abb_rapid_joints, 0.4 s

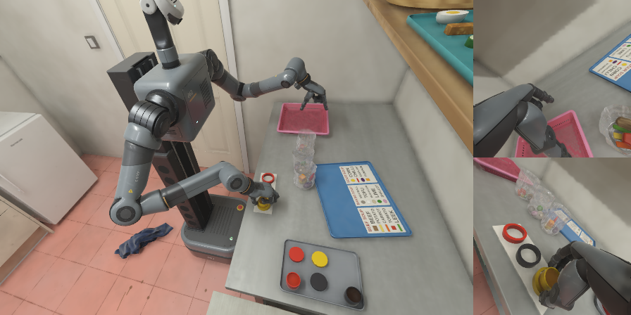R joints -20 45 -29 135 14 -56 21, 389 -183 38, 0 0 -100, 91 42 0, 47, tips 17 15 124, 26 79 125, 6 78 125, -13 40 66. L joints 13 36 -10 119 20 -88 36, 566 297 188, 0 0 -100, -98 -18 0, 69, tips 17 13 122, 29 -101 125, 6 -44 75, -13 -40 66. Torso joints 699. Base. Camera 503 -676 780, -27 67 -69, 96 25 -13
T_ROB_R: MoveAbsJ [-19.9,45.2,-28.7,134.8,13.8,-56.2,20.6], vmax, fine, tool0;
T_ROB_R: g_MoveTo 47.4;
T_ROB_R: Set_thumb [16.7,14.7,123.7];
T_ROB_R: Set_index [26.4,78.9,125.2];
T_ROB_R: Set_middle [5.6,78.4,124.7];
T_ROB_R: Set_ring [-13.1,40.2,65.7];
T_ROB_L: MoveAbsJ [12.7,36.1,-10.1,118.6,19.9,-88.5,35.9], vmax, fine, tool0;
T_ROB_L: g_MoveTo 69.0;
T_ROB_L: Set_thumb [16.8,12.9,121.8];
T_ROB_L: Set_index [28.5,-101.1,125.1];
T_ROB_L: Set_middle [5.6,-44.0,74.6];
T_ROB_L: Set_ring [-13.1,-40.4,66.3];
Set_torso [699.5];
Set_base [0.0,0.0,0.0];

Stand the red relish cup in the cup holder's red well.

T_ROB_R: MoveAbsJ [-19.5,47.0,-26.4,138.6,16.5,-59.5,21.2], vmax, fine, tool0;
T_ROB_R: Set_thumb [16.9,15.0,123.7];
T_ROB_R: Set_index [26.0,79.2,125.2];
T_ROB_R: Set_ring [-13.2,40.5,66.3];
T_ROB_L: g_MoveTo 69.2;
T_ROB_L: Set_thumb [16.9,13.2,122.1];
T_ROB_L: Set_index [28.8,-105.1,123.9];
T_ROB_L: Set_middle [5.6,-44.0,74.7];
T_ROB_L: Set_ring [-13.2,-40.3,66.3];
